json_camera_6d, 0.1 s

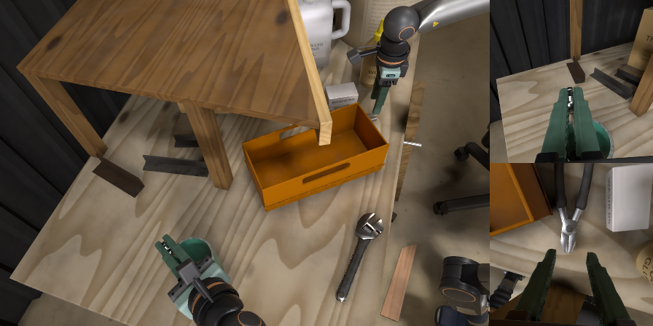R 330 -154 941, 7 56 83, 9 -83 55, 39. L -136 141 639, -59 -37 72, 71 -66 24, 5. Camera 797, -12 -55 -83
{"right": {"position": [0.330, -0.154, 0.941], "rotation": [-0.993, -0.036, 0.111, 0.091, -0.831, 0.549], "gripper": 0.039}, "left": {"position": [-0.136, 0.141, 0.639], "rotation": [-0.390, -0.654, -0.649, 0.711, -0.662, 0.239], "gripper": 0.005}}

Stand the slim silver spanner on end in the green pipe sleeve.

{"right": {"position": [0.330, -0.154, 0.941], "rotation": [-0.993, -0.036, 0.111, 0.091, -0.831, 0.549], "gripper": 0.039}, "left": {"position": [-0.135, 0.160, 0.665], "rotation": [-0.412, -0.639, -0.650, 0.705, -0.675, 0.217], "gripper": 0.000}}
